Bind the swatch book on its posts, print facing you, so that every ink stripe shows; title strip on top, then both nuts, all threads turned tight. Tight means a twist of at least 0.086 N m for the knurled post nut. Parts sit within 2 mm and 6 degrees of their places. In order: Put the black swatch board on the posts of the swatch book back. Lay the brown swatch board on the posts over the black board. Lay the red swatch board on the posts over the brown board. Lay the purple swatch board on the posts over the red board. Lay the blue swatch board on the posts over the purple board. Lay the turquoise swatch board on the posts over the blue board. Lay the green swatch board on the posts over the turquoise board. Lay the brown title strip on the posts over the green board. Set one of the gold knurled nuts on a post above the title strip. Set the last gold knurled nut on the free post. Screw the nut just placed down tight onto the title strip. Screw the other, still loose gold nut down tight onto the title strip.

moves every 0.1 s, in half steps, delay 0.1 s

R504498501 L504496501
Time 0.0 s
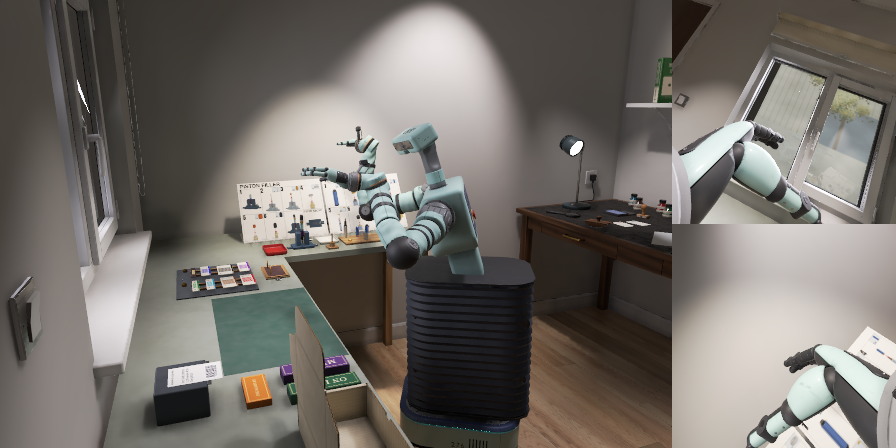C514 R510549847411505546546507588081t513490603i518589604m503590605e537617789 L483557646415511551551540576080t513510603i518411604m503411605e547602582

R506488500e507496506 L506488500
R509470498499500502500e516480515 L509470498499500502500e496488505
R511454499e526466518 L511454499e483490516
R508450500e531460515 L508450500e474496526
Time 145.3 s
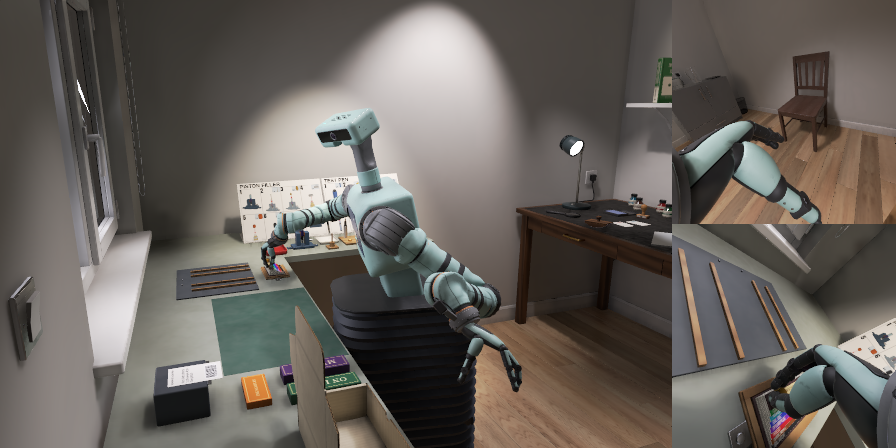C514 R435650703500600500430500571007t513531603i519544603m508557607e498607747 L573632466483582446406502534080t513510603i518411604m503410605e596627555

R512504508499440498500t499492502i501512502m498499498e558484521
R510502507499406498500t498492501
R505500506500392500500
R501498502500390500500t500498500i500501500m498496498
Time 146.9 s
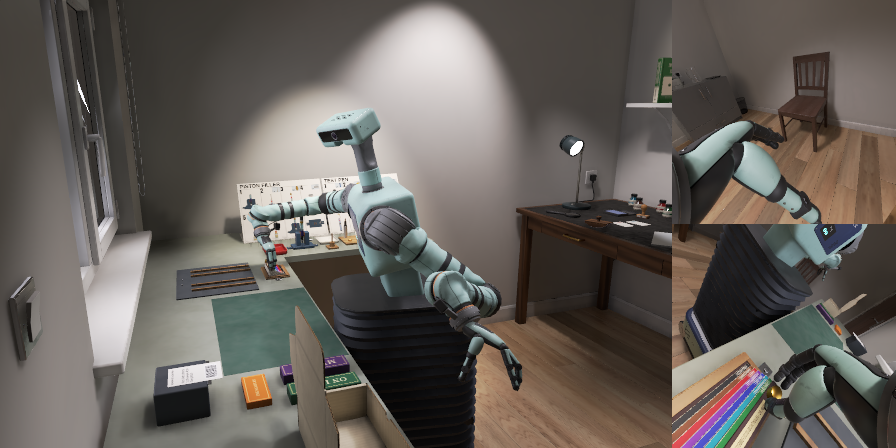C514 R436650703500600499547499412021t513522604i520556605m505556605e490600747 L573632466483582446406502534080t513510603i518411604m503410605e596627555

hold
hold
Rt500502500i500498500m500498500
Rt500505500i500495500m500495500
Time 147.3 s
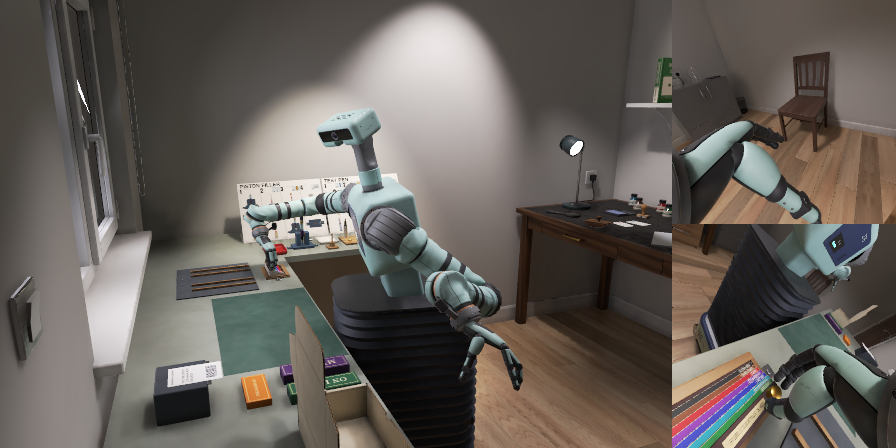C514 R436650704500600500549500413021t513522604i520556605m505556605e489600746 L573631467483582446406502534080t513510603i518411604m503410605e596627555

Rm500495500
Rt500504500i500495500m500495500
Rt500499500i500495500m500495500
Ri500495500m500495500
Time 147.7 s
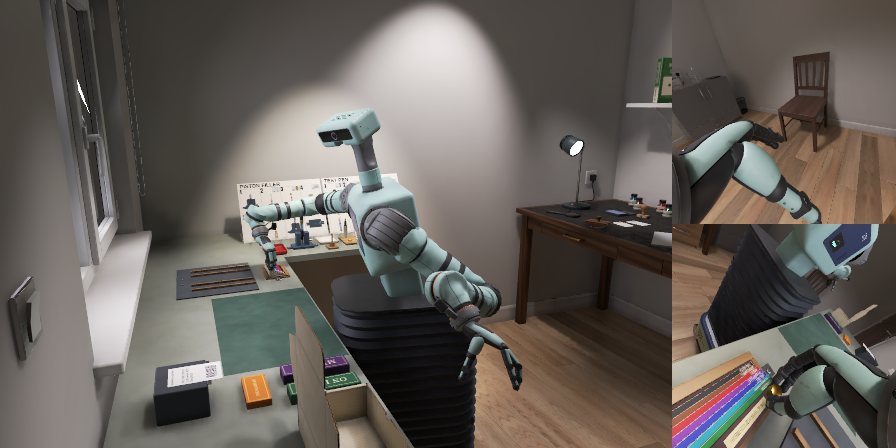C514 R436650704501600500549500413013t513525605i520550606m505550606e489600746 L573631467483582446406502534080t513510603i518411604m503410605e596627555

Rt500503499i500499499m500499499
Rt501509498i499499499m500499498
R502498501500506500500t501512497i499498499m500498498
R502496501500540500500t501510498i499497499
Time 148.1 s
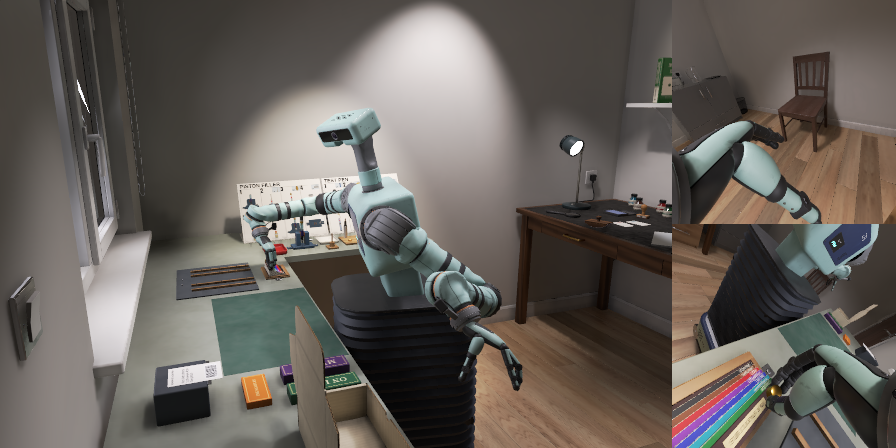C514 R436650704501600500547500412011t513526604i520550605m505549605e490600747 L573632467483582446406502534080t513510603i518411604m503410605e596627555

R504496499502580501500t501508498i499496499m500496499
R504498499501600502500
R502498501499604502500e578470527
R502498501499604502500m500495498
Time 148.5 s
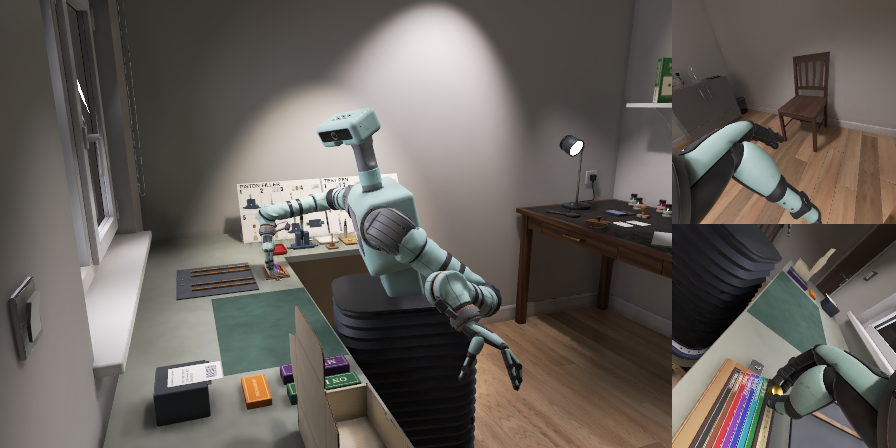C514 R436650704501600501489501401010t512527604i520550605m505550606e500596751 L573631467483582446406502534080t513510603i518411604m503410605e596627555

R502498501501604502500e554438516
R502498501499598502500
R504498499499588502500e516444503
R506498495500588500500e522518502
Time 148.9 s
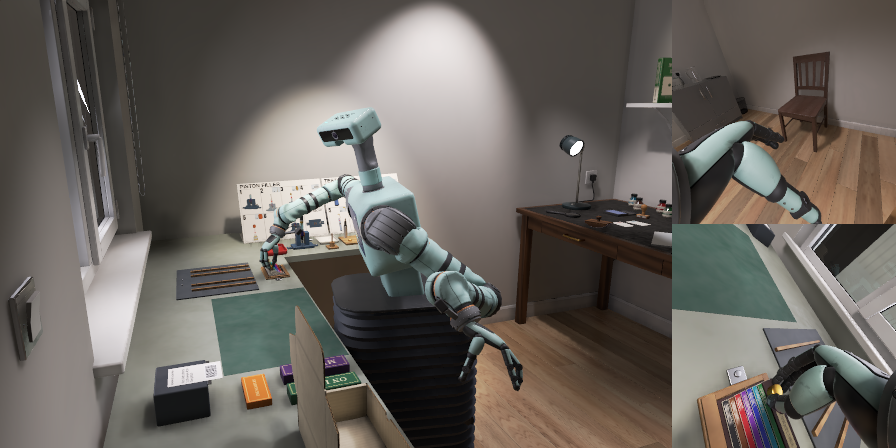C514 R436650704501600501419502442010t512527604i520550606m505550606e512581754 L573632466483582446406502534080t513510603i518411604m503410605e596627555

R503498497500596500500
R502498501499604502500
R502496501501606504500e475582486
R502496499503606503500
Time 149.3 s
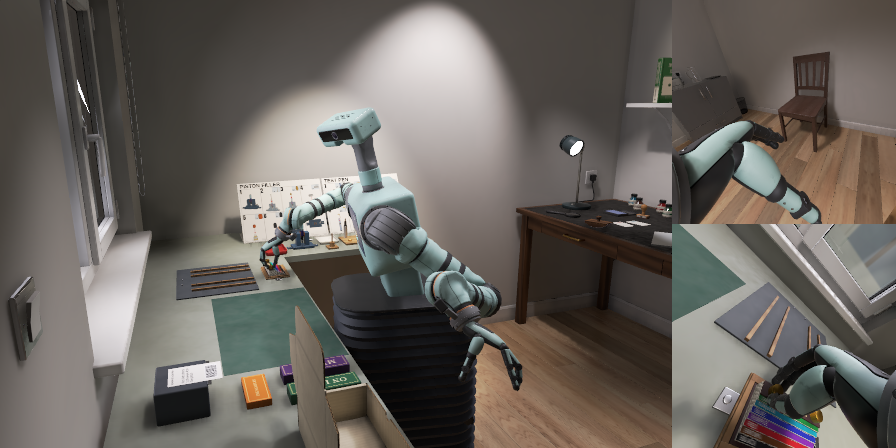C514 R436650704502600500400502504010t513528604i520550606m506551606e513592754 L573632467483582446406502534080t513510603i518411604m503410605e596627555

R502498499502606501500
R501496498502580501500
R501496498504536501500
hold
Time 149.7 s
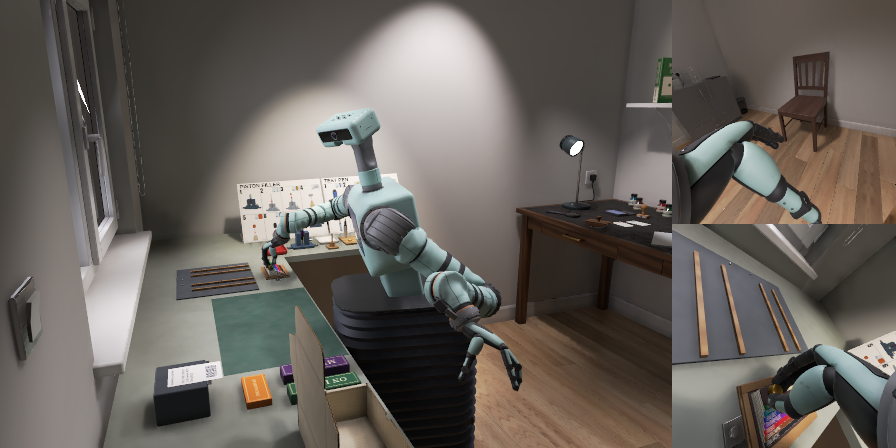C514 R436650704500600500424501564010t513528604i520550606m506551606e501606749 L573632466483582446406502534080t513510603i518411604m503410605e596627555

Rt501505499
R502496499500500500500t501503500i500497499
Rt500504499
hold
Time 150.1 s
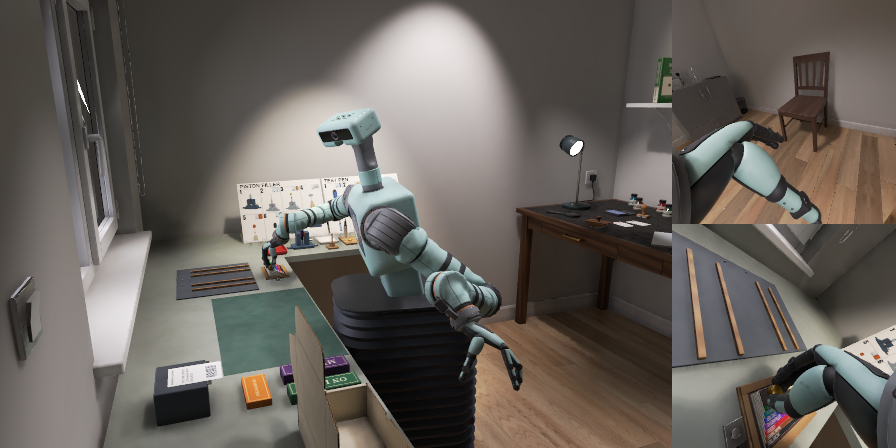C514 R436650704500600500424500565011t513527605i520550605m506550606e499607748 L573632467483582446406502534080t513510603i518411604m503410605e596627555

Ri499497499
Rt500503500i499499500m500497499
Rt500500501i499500500m500499500
Rt500499500i500501500m500501500
Rt500498500i500501500m500502500
R502498501t500497499i500502499m500502499
Rt500497500i500503500m500503500
Rt500497500i500506500m500505500
Ri500504500m500503500
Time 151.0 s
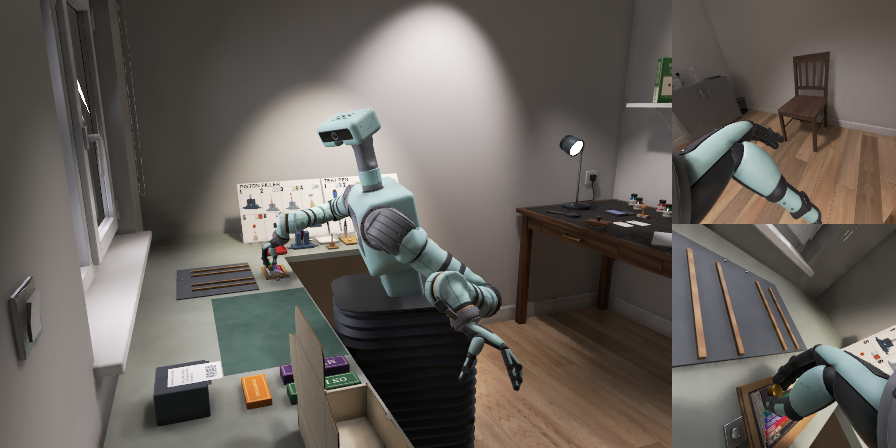C514 R436650704500600500424500565018t513523605i520553605m506554606e499607748 L573632466483582446406502534080t513510603i518411604m503410605e596627555

Rt500499500
Rm500500499
R502496499500480500500
R502498499500442500500
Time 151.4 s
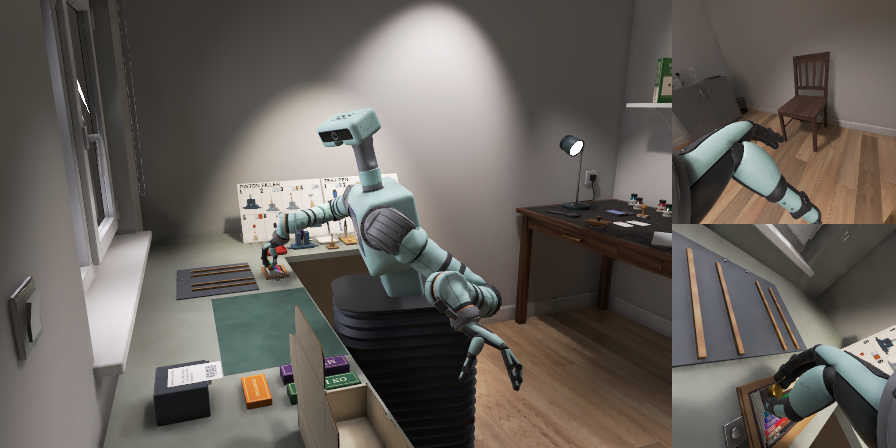C514 R436650704501600500420500560021t513522605i520556605m506556605e501606749 L573632466483582446406502534080t513510603i518411604m503410605e596627555

R502498501500416500500
R502496501499406502500e565436527
R502496501498406501500
R502496499498406499500e526426512
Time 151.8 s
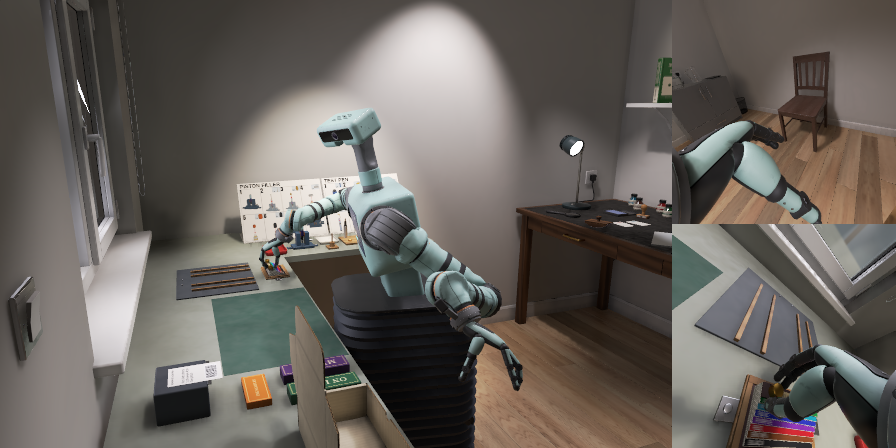C514 R437650704501600501400501497022t513522605i520556605m506556605e513593754 L574632467482582446406502534080t513510603i518411604m503410605e596627555

R501496498498408499500
R500496500498412499500e485428500
R498494501496424505500
R498494501496448513500
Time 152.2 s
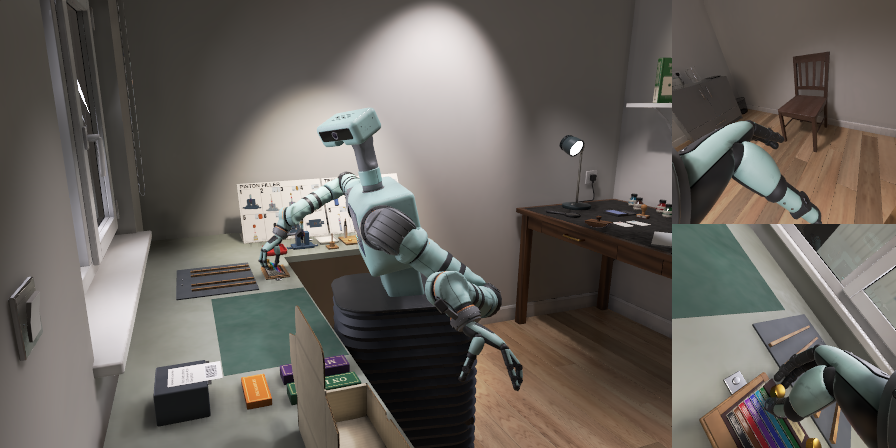C514 R437650704501600501419501441022t513522605i520556605m506556605e512580755 L573632466483582446406502534080t513510603i518411604m503410605e596627555

R502496501496472513500
R504496501498488508500
hold
hold
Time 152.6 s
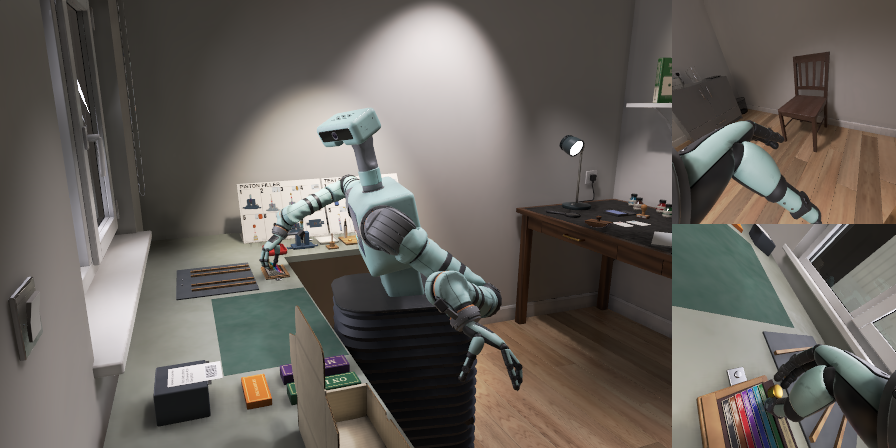C514 R437650704493600498432494427022t513522605i520556605m506556605e514584755 L573632467483582446406502534080t513510603i518411604m503410605e596627555

Rt500505500i500496500m500496500
Rt500506500i500495500m500495500
Ri500495500
Ri500495500m500495500
Rt500500499i500495500m500495500
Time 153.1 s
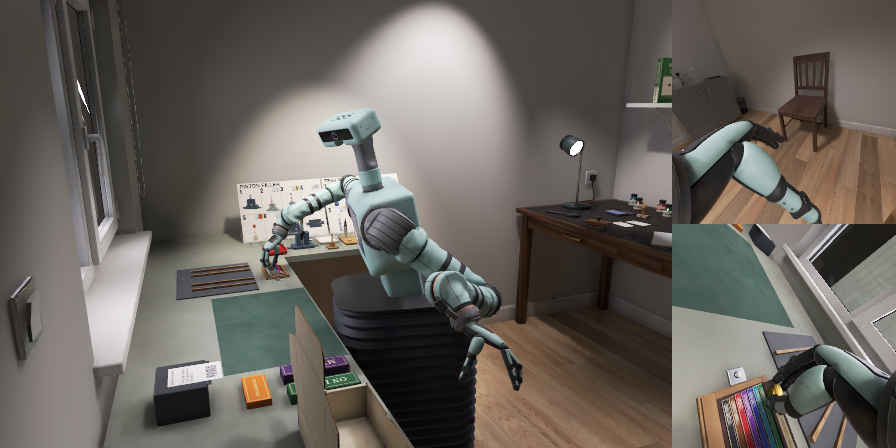C514 R437650704493600498432494427013t513526605i520552605m506552605e514584755 L573632467483582446406502534080t513510603i518411604m503410605e596627555

Ri500494500m499500500
Rt501507498i499498499m500497498
Rt501515496i499496498m499495497
Rt502518495i498495497m500493497
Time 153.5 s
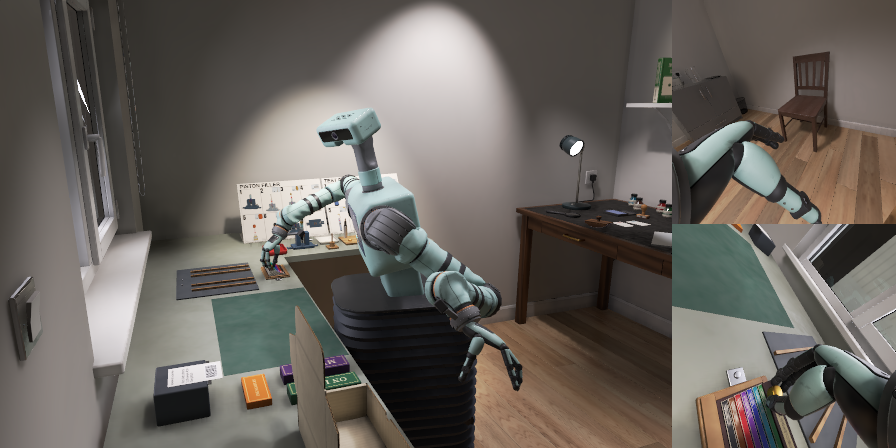C514 R436650704493600498432494427011t513526604i520549606m505551605e514584755 L573632466483582446406502534080t513510603i518411604m503410605e596627555

Rt501515496
R500498500500510500500t501513496
R500500500499534498500
R502500499497554497500e506496500
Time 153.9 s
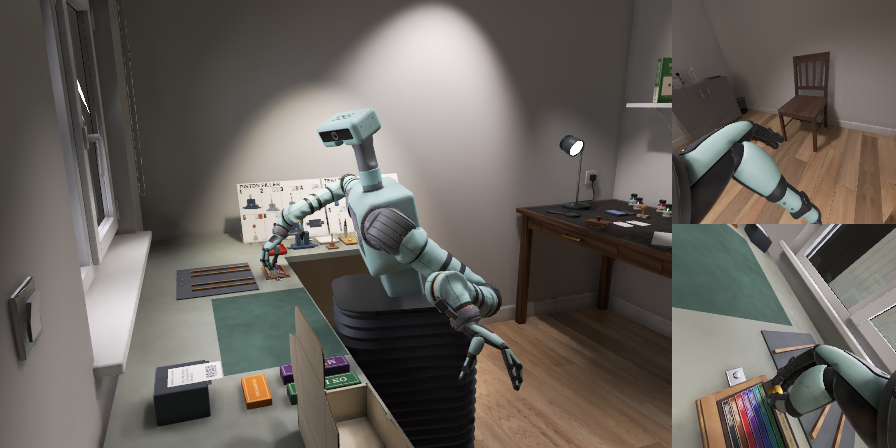C514 R436650704494600499424495436009t513528604i520549605m506551605e514580755 L573632467483582446406502534080t513510603i518411604m503410605e596627555

R503498497496562499500t501514495
R502498499496562501500t502516494i499493497m499491496
R500498500496556501500t503518493i499492497
R500496500498552501500m499489495
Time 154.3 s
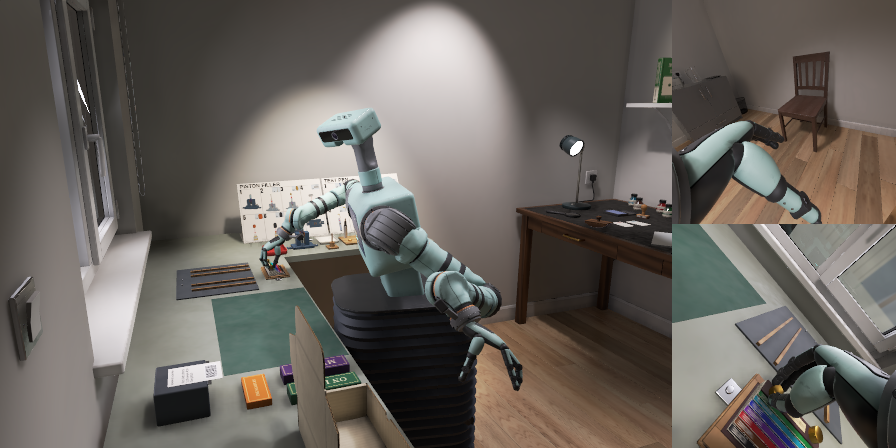C514 R437650704494600498404494471009t512529604i520549605m505551605e518588755 L573632467483582446406502534080t513510603i518411604m503410605e596627555

R500496500498548499500
R501498498498542499500
R501498498498536499500
R500498500498528499500
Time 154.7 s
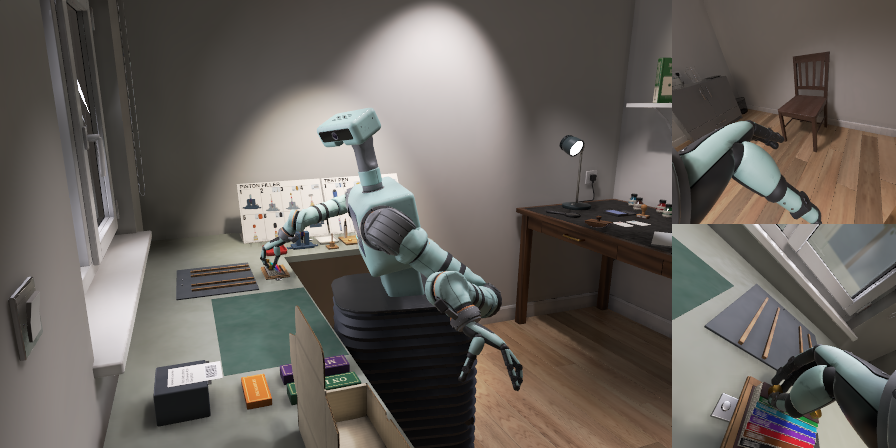C514 R436650704493600499400494506008t512529604i520549605m505551605e518599753 L573632466483582446406502534080t513510603i518411604m503410605e596627555

R500498500498516499500
hold
hold
hold
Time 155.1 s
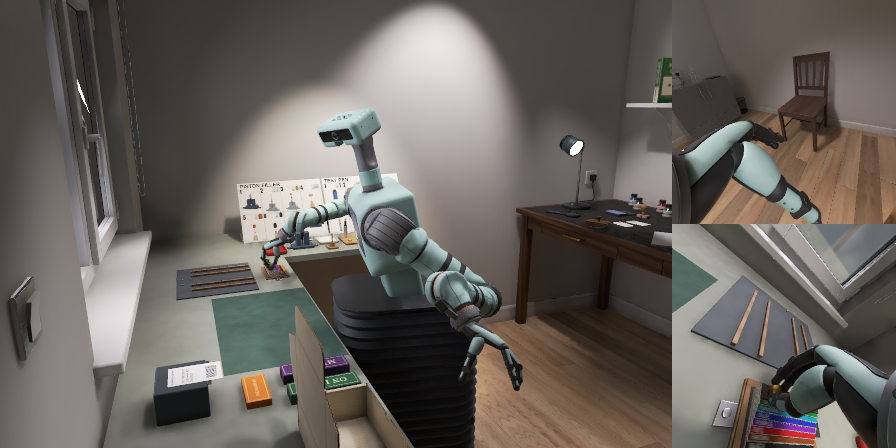C514 R436650704494600498401494516008t512529604i520549605m505551605e516602753 L573632466483582446406502534080t513510603i518411604m503410605e596627555

hold
Rt502510497i499495499m500494498
Rt500502500i500499500m500499500
Rt500499500i500501500m500501500
Rt500499500i500501500m500501500
Rt500499499i500502499m500502499
Rt500498500i500503500m500503500
Rt500497500i500504500m500504500
Rt500497500
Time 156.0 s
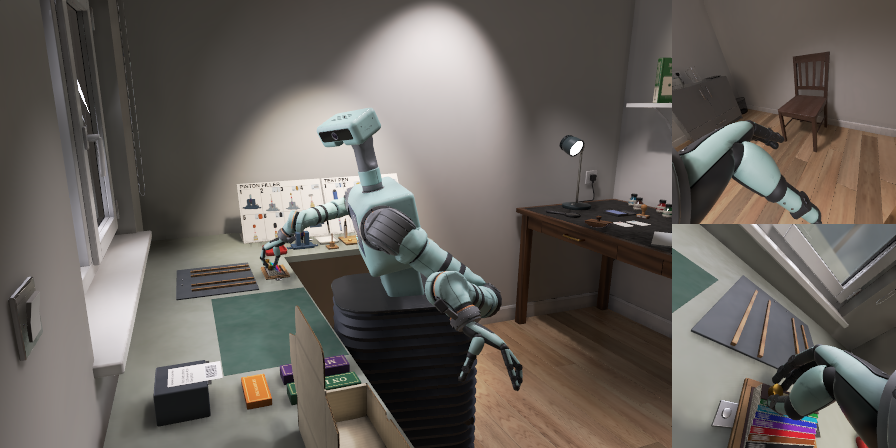C514 R436650704494600498401494516015t512526604i521552605m505554605e516602753 L573632466483582446406502534080t513510603i518411604m503410605e596627555

Rm500501500
Rt501498500i499501500
R502498499502488501500i499501500
R502498499504458501500m501500500
R502496501504434501500i500501500
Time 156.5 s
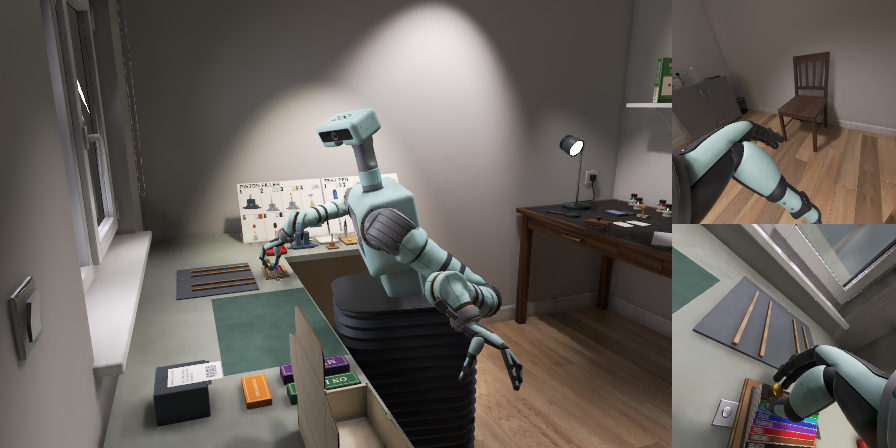C514 R436650704494600498401494512020t512523604i520555605m505556605e517602753 L573632466483582446406502534080t513510603i518411604m503410605e596627555

R502496501504426501500
R502496499504424501500e483410508
R501496498502426501500
R498496499501438502500e462426493
